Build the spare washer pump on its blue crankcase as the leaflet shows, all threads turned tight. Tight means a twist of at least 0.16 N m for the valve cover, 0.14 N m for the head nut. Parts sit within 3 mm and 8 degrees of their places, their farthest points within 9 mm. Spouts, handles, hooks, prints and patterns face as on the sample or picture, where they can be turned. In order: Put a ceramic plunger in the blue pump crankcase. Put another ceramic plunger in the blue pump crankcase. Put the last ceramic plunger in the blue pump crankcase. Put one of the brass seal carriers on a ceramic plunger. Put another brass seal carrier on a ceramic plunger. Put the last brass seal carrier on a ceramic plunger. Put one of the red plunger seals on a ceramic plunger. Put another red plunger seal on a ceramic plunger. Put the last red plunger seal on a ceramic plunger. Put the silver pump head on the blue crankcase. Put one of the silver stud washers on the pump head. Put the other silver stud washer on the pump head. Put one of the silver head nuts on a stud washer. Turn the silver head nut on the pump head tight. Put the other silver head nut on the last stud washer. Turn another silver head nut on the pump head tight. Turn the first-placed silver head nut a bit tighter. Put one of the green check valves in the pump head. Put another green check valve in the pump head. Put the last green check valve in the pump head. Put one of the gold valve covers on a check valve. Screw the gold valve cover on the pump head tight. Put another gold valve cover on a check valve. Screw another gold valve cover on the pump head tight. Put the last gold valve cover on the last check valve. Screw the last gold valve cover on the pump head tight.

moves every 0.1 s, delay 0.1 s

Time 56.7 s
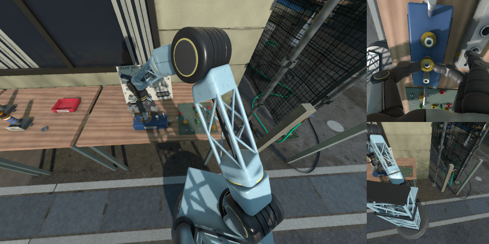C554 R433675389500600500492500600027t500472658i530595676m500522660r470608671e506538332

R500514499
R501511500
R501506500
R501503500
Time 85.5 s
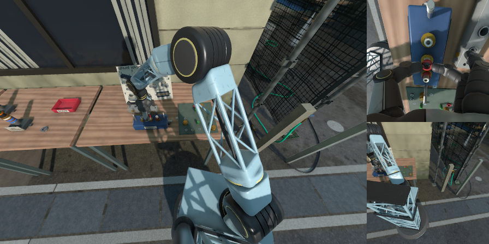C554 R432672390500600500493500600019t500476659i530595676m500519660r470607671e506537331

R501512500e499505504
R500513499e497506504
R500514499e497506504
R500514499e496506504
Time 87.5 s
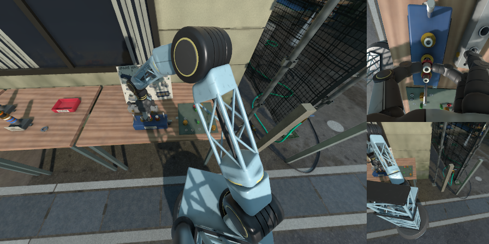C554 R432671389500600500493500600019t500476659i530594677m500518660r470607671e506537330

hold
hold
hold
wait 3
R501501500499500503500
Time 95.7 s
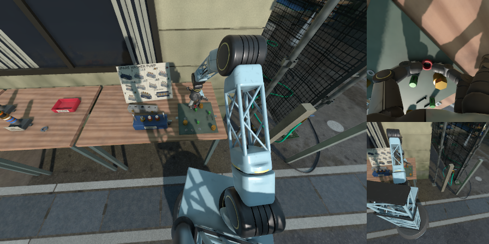C554 R520695435500600500572500569019t500476658i530622659m500518660r470622659e540549352

Ri500492506r500492506
Rt500513494i500492506m500483491r500492506
R500496500i500492506r500492506
R500489500i500492505r500492505
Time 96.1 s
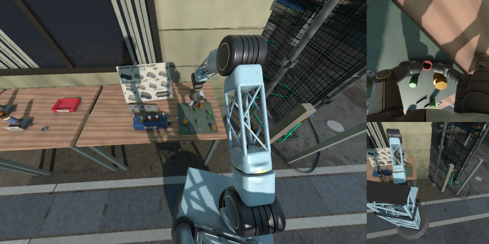C554 R520695435500600500572500569019t500476658i530614666m500518660r470614665e540548352

R494478497i500492505r500492505
R485466492i500492505m500482490r500492505
R472459487500497500500i500492505r500492505e493477480
R462460483500493500500i500494503r500492504
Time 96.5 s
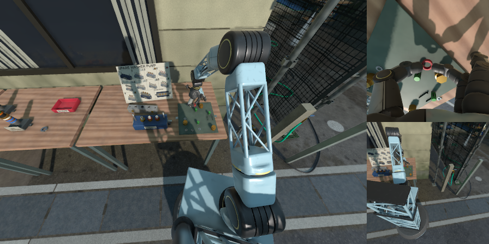C554 R514683433500600501571500570019t500476659i530603673m500519660r470603672e538541346

R456466480499489500500i500497501r500493503
R451472478499486500500i500498501r500494502
R449476477499485499500i500497501r500497502
R447479476500485500500
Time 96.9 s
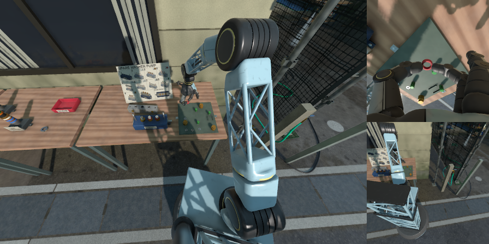C554 R495671424500600500558500582019t500476659i530598675m500519660r470595676e532534338

R446481476500485500500
R447484476499485500500i500498501r500499500
R446487476499485500500
R446489475499485501500
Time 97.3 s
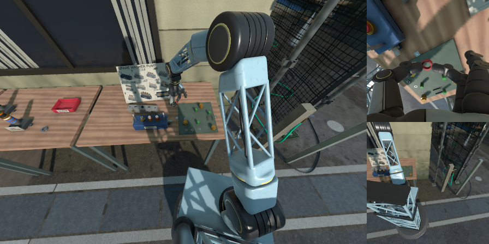C554 R476665415501600500542500591019t500476659i530596676m500519660r470594676e524531333

R445490475500484501500
R446492475500484500500
R444495474500485500500
R444497474500485501500
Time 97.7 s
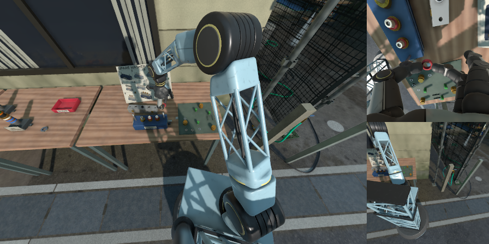C554 R454661405501600500520500598019t500476659i530595676m500519660r470594676e516532330

R445499475500485501500
R446503475500485500500
R448510476500488500500e475515503
R452516478500492500500
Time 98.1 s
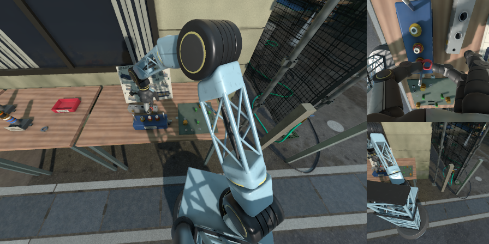C554 R432662395500600500500500600019t500476659i530595676m500519660r470594676e506536329

R464519484500496501500
R478519490500498501500
R492514496
hold
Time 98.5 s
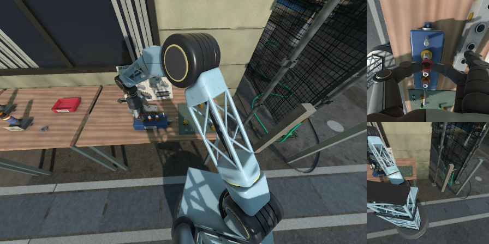C554 R419669389500600500494500600019t500476659i530595676m500519660r470594676e499541331

hold
hold
hold
hold
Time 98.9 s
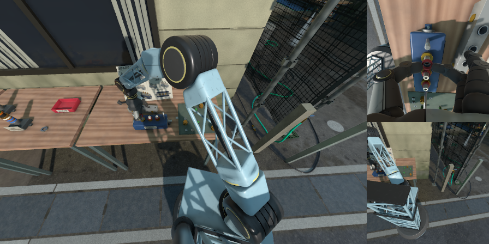C554 R419670389500600500494500600019t500476659i530595676m500519660r470594676e499541331

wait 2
R501502500
R501505500
R501506500
R500505500
R500504500
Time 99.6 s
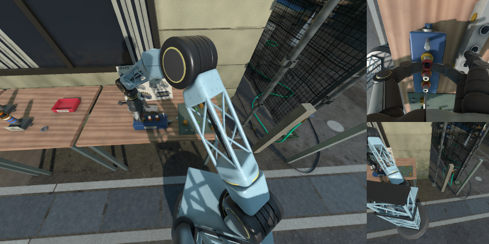C554 R419672389500600500494500600019t500476659i530595676m500519660r470594676e499542331

R500505500
R500506500
R500509500
R501511500
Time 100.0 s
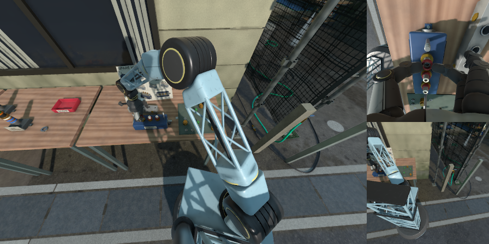C554 R419673389500600500494500600019t500476659i530595676m500519660r470594676e498543332

R501513500
R501514500
R501514500
R501514500
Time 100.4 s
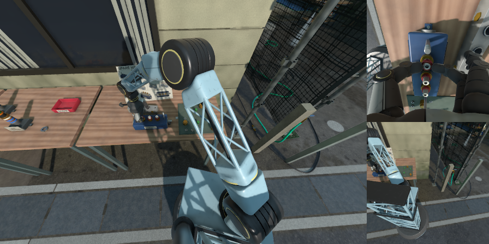C554 R419676389500600500494500600019t500476658i530595676m500519660r470594676e497544333

R501513500
R501512500
R501510500
R501509500
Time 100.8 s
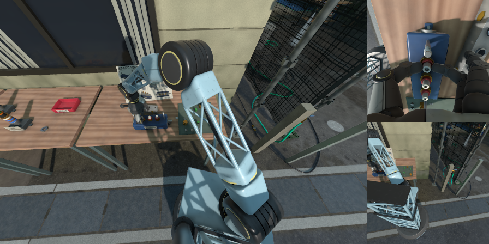C554 R419678389499600500494500600019t500476658i530595676m500519660r470594676e497545333

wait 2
R501506500
R501504500t500509496m500486494
R501502500t500503498m500495498
R501500500t500499500m500499500
Rm500501500
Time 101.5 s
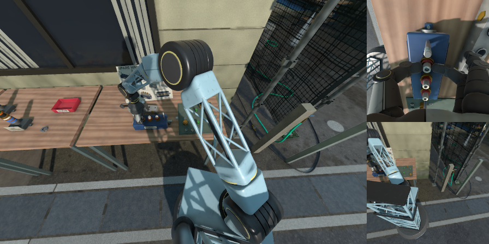C554 R419678389500600500494500600020t500476658i530595676m500519660r470594676e497545333

R501499500t500499500
R500495500t500498500m500502500
R500490500t500496500i500502499m500504500r500502499
R500487500t500496500i500516492m500506500r500515492
R501487500i500520488r500520489
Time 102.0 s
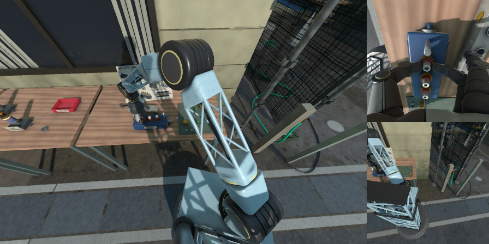C554 R419676389500600500494500600025t500473658i530596676m500522660r470596676e498543332

Rt500499500i500520486r500520488
R500496500i500515489r500516489
Ri500511492r500510492
Ri500506495r500506495
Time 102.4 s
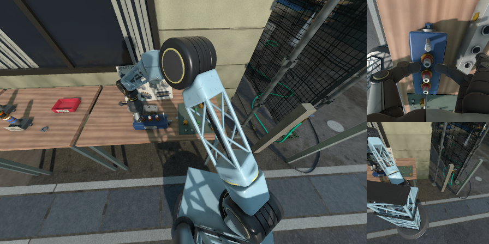C554 R419673389500600500494500600031t500472658i530620661m500526660r470620661e498542331

Ri500502498r500502498
Rt500498503i500499500m500503503r500502498
Rt500484514i500494505m500516513r500494505
Rt500464520i500483511m500540520r500485510
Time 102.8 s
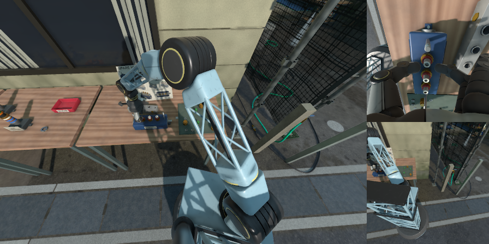C554 R419673389500600500494500600039t500468663i530618663m500530665r470619662e498542331

Rt500445515i500481512m500549515r500475515
Rt500452506i500479511m500542506r500481511
Rt500470498i500488504m500523499r500491504
Rt500486497m500514498
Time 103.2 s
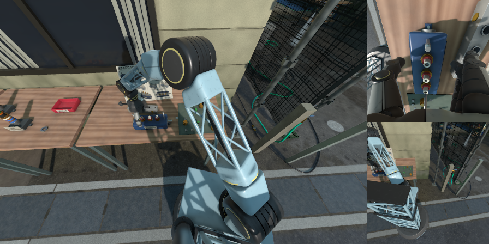C554 R419673389500600500494500600142t500415679i530592680m500581680r470592679e498542331

Rt500495498r500504497
Ri500502498m500505499r500505496
R500499500t500503499i500498499m500496499r500498497
R500497500t500506499i500493500m500491500r500495497
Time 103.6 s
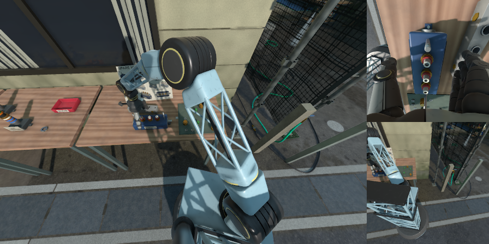C554 R419673389500600500494500600152t500408676i530590678m500590678r470589681e498542331

R500494502t500509499i500491500m500489499r500491497
R500490504t500510500i500490500m500490500r500494498
R499488508t500510500i500490500m500490500r500493499
R497487513t500508500i500490500m500490500r500491500
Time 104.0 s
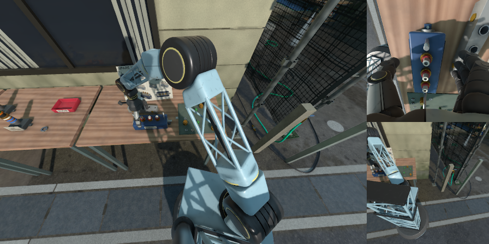C554 R419670390500600500494500600134t500419676i530578678m500576678r470579678e499542331

R495488519500501500500t500507500i500490500m500489500r500490500
R494489524500502500500t500506500i500489500m500489500r500489500
R493491527500503500500t500507500i500489500m500489500r500489500
R493494529500503500500t500507499i500489500m500489500r500489500
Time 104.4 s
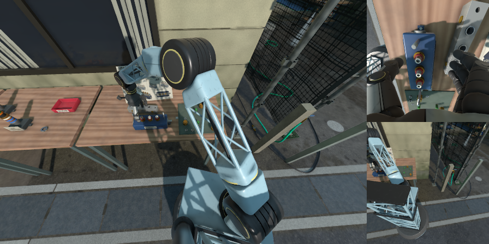C554 R417665398500600500496500600112t500427677i530565678m500563678r470566678e498546334

R493499530500503500500t500508499i500489500m500489500r500489500
R493501530500503500500t500508499i500488500m500489500r500489500
R492504529t500509500i500488500m500489500r500489500
R492508529500502500500t500510500i500489500m500495500r500488500
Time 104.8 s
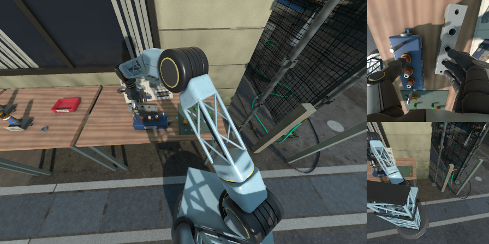C554 R414664410500600499500501600090t500436676i530551678m500550678r470553678e494555340

R493513527501503500500t500511500i500495500m500495500r500495500
R494516525501503500500t500511500i500496500m500496500r500495500
R496518520501502500500t500510500r500497500
R497520515t500501500m500499500r500498500
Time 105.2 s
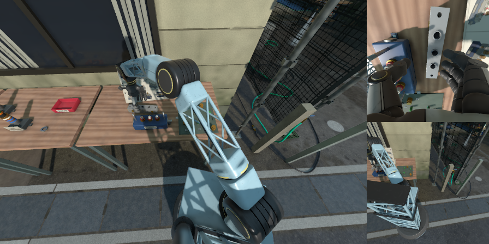C554 R411670420500600500504500600072t500448676i530544678m500544678r470545678e489567345

R498519510t500506499i500496499m500496499r500495499
R499517505500501501500t500502500i500499500m500499500r500499500
R499512503t500501500
R500509501t500507500i500498500m500498500r500497500
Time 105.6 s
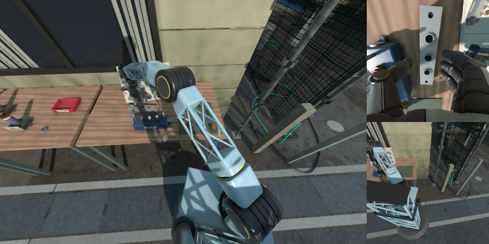C554 R410678424500600499505501600066t500452676i530542678m500542678r470542678e488573347

Rt500501500i500501500m500501500r500501500
R501501499t500502500i500499500m500499500r500499500
Ri500502500m500502500r500502500
hold
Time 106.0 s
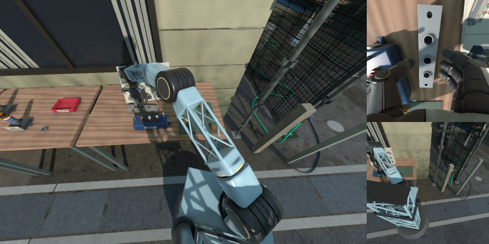C554 R410679424500600500505500600063t500455676i530541678m500541678r470541678e488573348

hold
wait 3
R500508500
R500517500
R501521500
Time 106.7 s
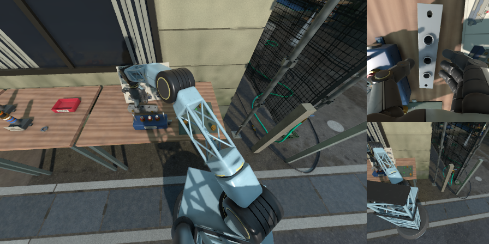C554 R410682424500600500505500600064t500455676i530542678m500543678r470542678e487574348

R501518500t500502500i500499500m500498500r500498500
R501511499t500505500i500495500m500495500r500495500
R500506499
Rt500505500i500495500m500495500r500495500
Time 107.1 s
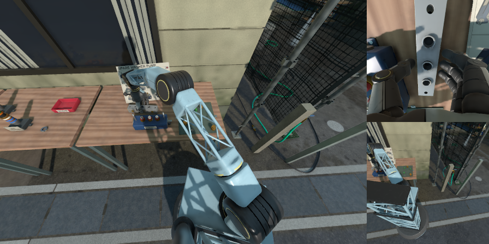C554 R410687424500600500505500600057t500458676i530539678m500539678r470538678e487577349

R500500500t500505500i500495500m500495500r500495500
Rt500505500i500495500m500495500r500495500e502501502
Rt500505500i500495500m500495500r500495500
Rt500505500i500495500m500495500r500495500
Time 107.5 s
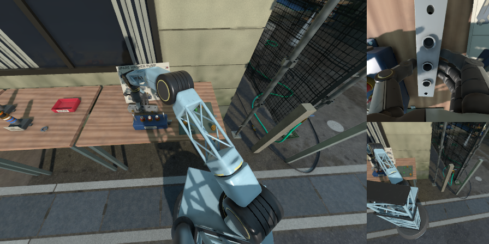C554 R410688424500600500505500600048t500463676i530534678m500534678r470534678e487577349

Rt500501500i500501500m500499500r500499500
Rt500517495i500492498m500492498r500492498
Rt500533487i500483495m500483495r500483495
Rt500545479i500476492m500475492r500475492
R501497500t500543480
R501493500t500543480i500476493m500475492r500475492
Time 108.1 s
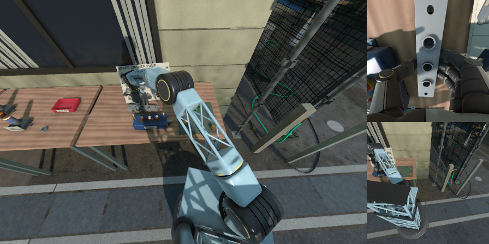C554 R410688424500600500505500600043t500466675i530532677m500532678r470532678e487577349

R502486498
R504475494500500500500
R508465488501499500500
R512456481500498500500
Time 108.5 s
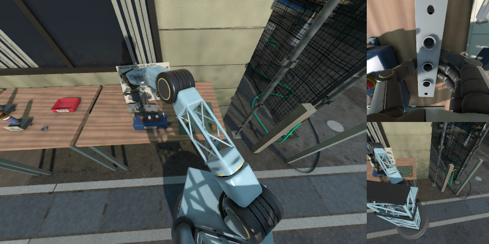C555 R412681422500600500505500600043t500466675i530532678m500532678r470532678e490570347

R515456477500497500500
R517457474500497500500
R518461472500497500500
R518462471499497500500
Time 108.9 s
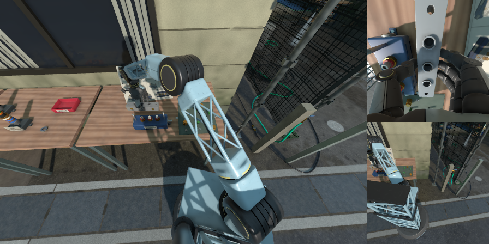C554 R418666412500600501501499600043t500466675i530532678m500532678r470532678e497552339

R519464470499497500500
R520466469499497499500
R520468468499497499500
R520470469499497500500e522469479
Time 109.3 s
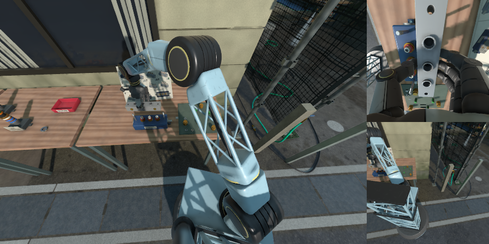C554 R426654400500600500496500600043t500466675i530532678m500532678r470532678e505537330

R519477471500497500500e520474482
R516485476e515480485
R511494482e508488490
R506500490e503496497
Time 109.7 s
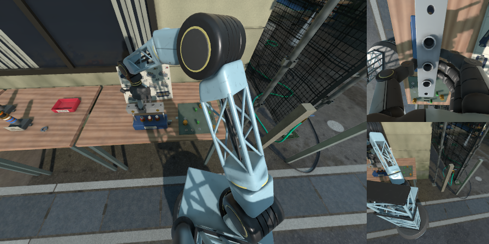C554 R432649390500600501494499600043t500466675i530532678m500532678r470532678e512529324

R503502496
hold
hold
R501495500
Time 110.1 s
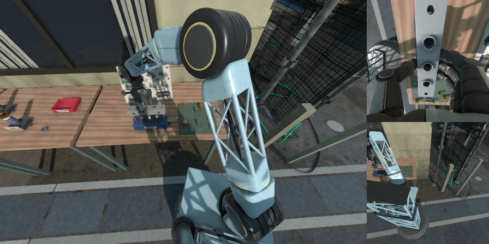C554 R433651389500600501494499600043t500466675i530532678m500532678r470532678e512529324

hold
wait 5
R501495499
R501494499
hold
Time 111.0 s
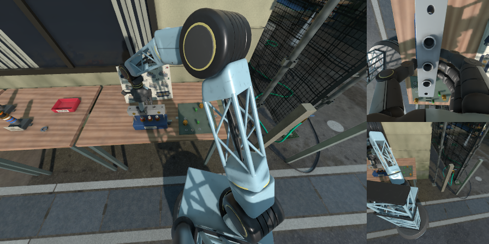C554 R433651389500600500494500600043t500466675i530532678m500532678r470532678e512529324

hold
hold
R500497499
R500498499501500500500
R501500499
